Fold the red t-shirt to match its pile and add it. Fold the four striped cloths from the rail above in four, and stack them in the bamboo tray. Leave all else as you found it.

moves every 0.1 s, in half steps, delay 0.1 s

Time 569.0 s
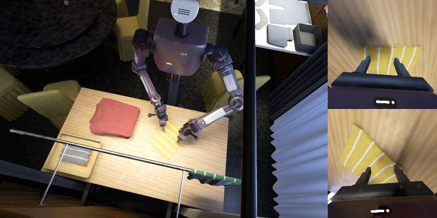C563 R509850391512596475494526596067e462778485 L543850368486599494436486425068e613739390

R496504491511534496500 L486506491506502499500
R494506491512534497505 L486506491506502499504
R494506489511534496500 L486506491508502498500
R494508491511534496500 L485506489508500498505
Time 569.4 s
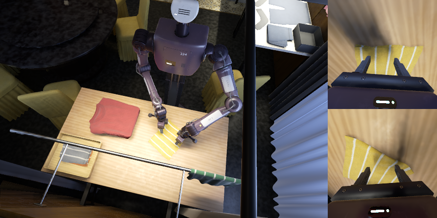C563 R508852389510598482521516597072e470779482 L540852365486599500435491425068e608741388

R494506491512534497500 L485506489506500499500
R494506491512534499503 L486506491506502499505
R496508491510534500500 L486508491506502499500
R494508491510534500500 L485508489506502499500
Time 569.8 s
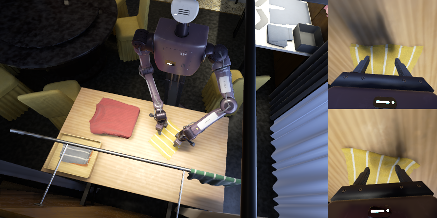C563 R507854387508599488546507588075e475779478 L537854362488599505434496425074e601742387

R494506491510534498500 L485508489508502498500
R496508491510532500500 L486510491506502499500
R497520495506520501500 L491520496
R500532500 L498530502502500500503
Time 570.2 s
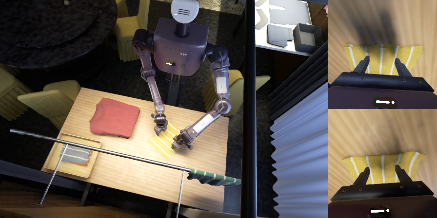C563 R506856384506600494566500575075e479779473 L533856360488599510433500426074e593743386

R499530504 L499528504
R498522502 L498522502
R498518502 L500518502498500500500
R500512502 L500512502
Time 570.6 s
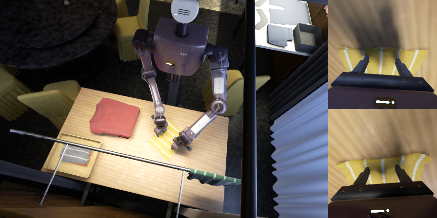C563 R506863384506600494567500574075e481779470 L533863360488599511433500426077e588746387

R500506502 L498506502
L500504502500500500497
L500504502500500500508
hold
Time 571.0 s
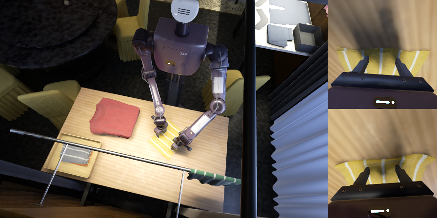C563 R506864384506600494567500574075e481779470 L533863360488599511433500426077e587747387

hold
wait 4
R498504502500500500492 L499504504500500500490
R499504504500500500490 L499504504500500500490
R497504505500500500490 L499504504500500500490
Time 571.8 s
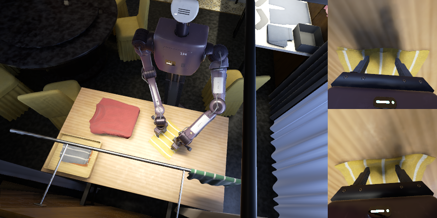C563 R506864384506600494567500574075e481779470 L533863360489599511433500426075e587747387

L497504505
R495504505500500500490 L499504506500500500490
R495504507500500500490 L497504507500500500490
R495504507500500500490 L497504507500500500490
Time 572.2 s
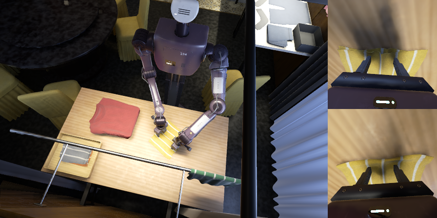C563 R506864384506600494567500574065e481779470 L533863360489599511433500426065e587747387

R495504507500500500490 L497504507
R495504507500500500490 L497504507
R495504507500500500490 L497504507500498502490
R495504505500500500490 L497504507500500502490
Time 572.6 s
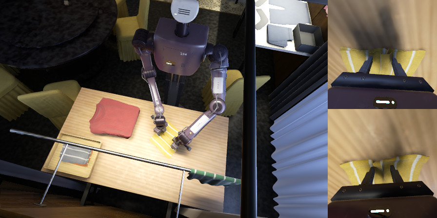C563 R506864385507600494567500574045e481779471 L532863360489599510433500426049e586747387

R495504505500500500490 L499504506500500500490
R495504507500500500490 L497504507500500500490
R495504507500500500490 L497504507500500500490
R495506505500500500490 L497504507500500500490
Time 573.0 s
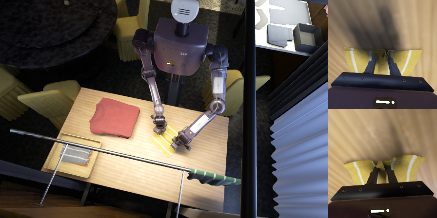C563 R505864385507600494567500574025e481779471 L532863361488599511433500426029e587747388

R495504505502500502490 L497504507500500500490
R495504507502500502494 L497504507500500500490
R495506507500500500492 L497504507500500500491
R495506507500500500494 L497504507500500502492
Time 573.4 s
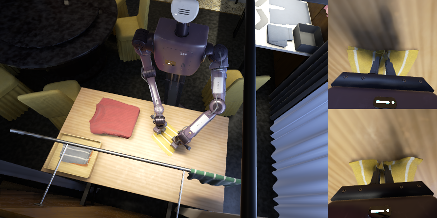C563 R505864385506600494567500574010e481779471 L531863361489599510433500426011e586747388

R493506508500500500495 L500506508500500502495
R493506508500500500495 L500506508500500500495
R493506508502500502495 L498506509502500500495
R493508508502500502500
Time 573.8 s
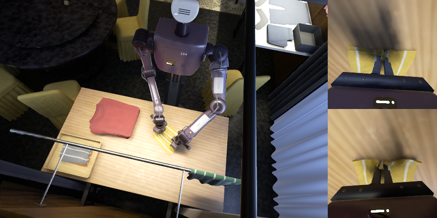C563 R505863385507600493567500574008e481779472 L531863361488599510433499426008e587748388

L499506506
R495508505
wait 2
L501506506500500498500
hold
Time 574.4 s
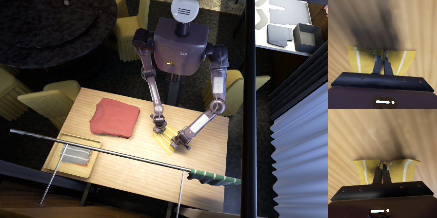C563 R505863386507600494567500574004e481779472 L531863361488599511433499426008e586748388

hold
hold
hold
R495498505 L501496504
R495488505 L501486506e507488492
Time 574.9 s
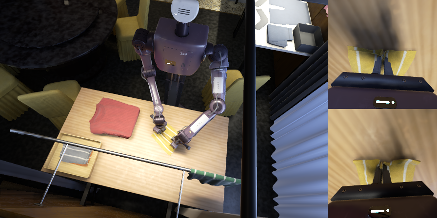C563 R505863386507600494567500574004e481779472 L531863362488599510433500426007e586748388

R497478505 L501480504
R499474504 L500472502
R499470504498500500500 L500468502498500502500
R500464502497500503500 L502464502497500503490
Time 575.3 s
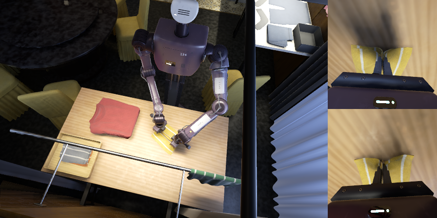C563 R504859386506600494567500574004e479779474 L531858362488599510433500426005e589745386

R500462502 L502462502497500503500
R498462502497498503500 L500462502497500503500
R496460499495498505500 L498460500495498505500
R493458497493496508500 L500456500493496506500
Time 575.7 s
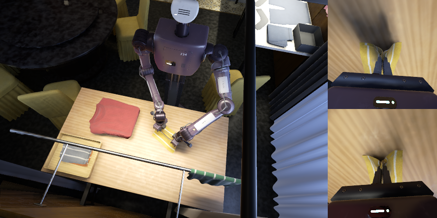C563 R504850386504599491567504574004e476779476 L531850362485599508433496426004e596741385

R493456497491496508500 L500454500491496506500
R495456497491494508500 L500454500491494508500
R492458493491494508500 L500458500490492508500
R490460490490492510500 L498460498488492509500
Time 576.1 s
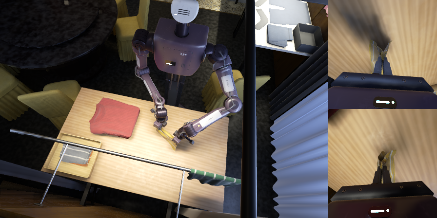C563 R503840385499599484563513576004e468780475 L531840362479598501437487424004e605738386

R489460488488492511500 L497460497488492509500
R490464490488492511500 L497462497488492509500
R493478495 L498478498493496506500
hold
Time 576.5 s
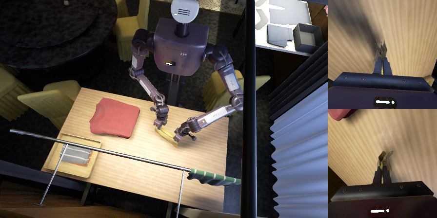C563 R501832382492597476557524578004e458778471 L530832361473596491442476422004e614735388

hold
hold
hold
hold
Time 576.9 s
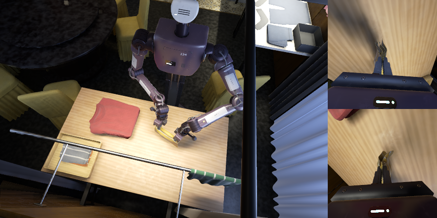C563 R501832382492597476557524578004e457778471 L530832361473596491442476422004e614735388

hold
R490480490489492506500 L495480497489492506500
R480460476480484512500 L492460491478484513500
R477454470477482515500 L490454490474482514500e534488515
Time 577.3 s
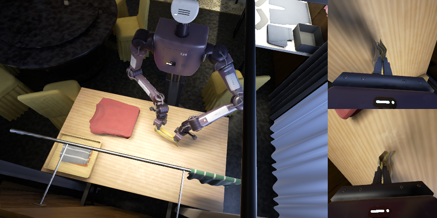C563 R500829380490595470553530579004e454778470 L530829360470594484447470421004e616734389

R478454472477482515500 L490454490476482513500
R477454470479484515500 L490454490477482515500
R479456470479484515500 L490456490477482515500
R479456470478482513500e454470467 L489454488476482511500
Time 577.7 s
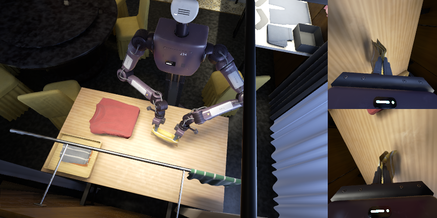C563 R495819372485587453538549578004e440772461 L527819357464586464462451421004e624732393

R477454470478484511500e461472480 L487454488475482509500
R479454470477484509500e464470483 L487456488477482507500
R479454468477484509500 L485454489477482507500
R478454466477484509500 L485454489475482509500
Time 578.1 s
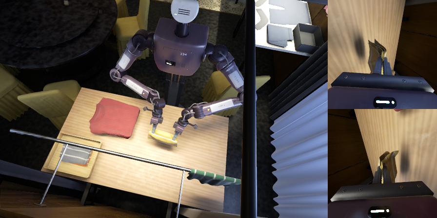C563 R490809365485576437523565573004e430764455 L525809354465575444477435427004e626732395

R481458469477484509500 L488458490477484507500
R488474484487490505500 L495474495486490503500
L498490500
hold
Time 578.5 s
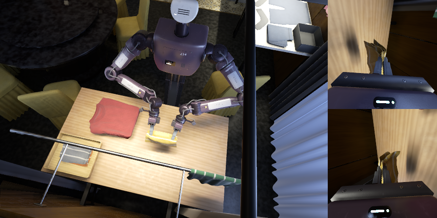C563 R487802359488567427514574566004e423758453 L522802352468566432486426434004e624733394

hold
hold
B500498500
B501494500
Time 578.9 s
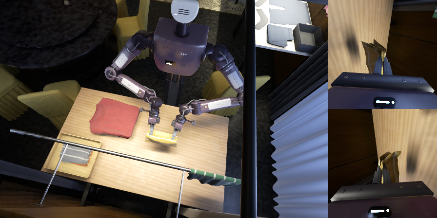C563 R487802359488567427514574566004e423758453 L522802352468566432486426434004e624733394

B501487500
B502481500
B503474500
B503469500
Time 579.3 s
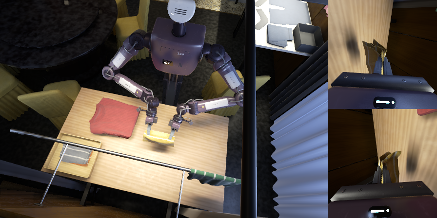C563 R481802360488567427514574566004e418758454 L516802353468566432486426434004e619733395

B503464501
R498498502 B504458501
B505454501
B505450501
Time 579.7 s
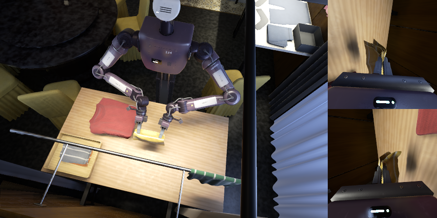C563 R464802362488567427514574566004e402758455 L499802355468566432486426434004e603733397

B505446500
B506442500
B506440501
B506438501
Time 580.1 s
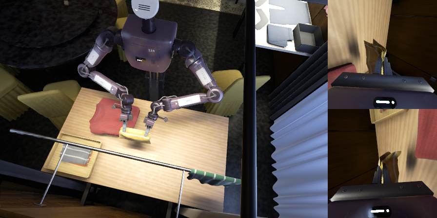C563 R439802365488567427514574566004e378758458 L475802357468566432486426434004e579733399

B506436501
B507435501
B507436501
B506436501
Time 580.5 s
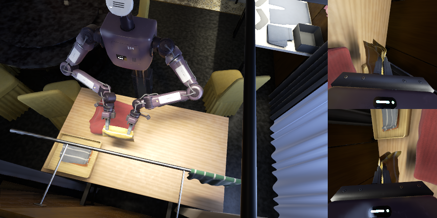C563 R410802368489567427514574566004e350758460 L446802361468566432486426434004e551733403

B506437501
L503498504 B506439501
B506441501
B506443501
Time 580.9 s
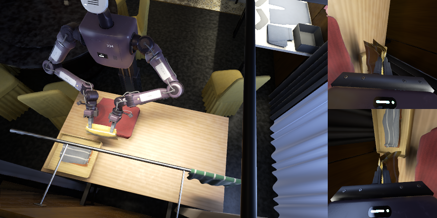C563 R383802370489567427513574566004e321758463 L418802364469566432486426434004e523733406

B505446500
B505450500
B505455501
B504460501
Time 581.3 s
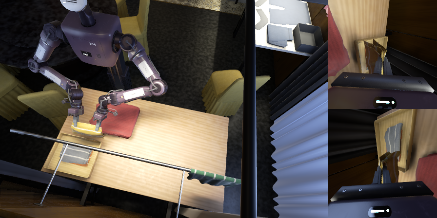C563 R359802373489567427513574566004e297758465 L394802366469566432486426434004e499733409

B503465500
B503470500
B503476501
B502482501
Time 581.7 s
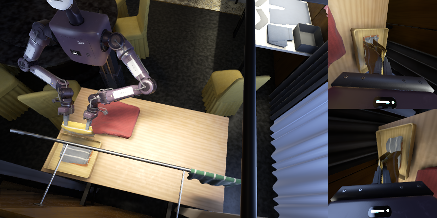C563 R344802374489567427513574566004e281758467 L380802367469566432487426434004e483733410

B501488500
B500494500
hold
hold
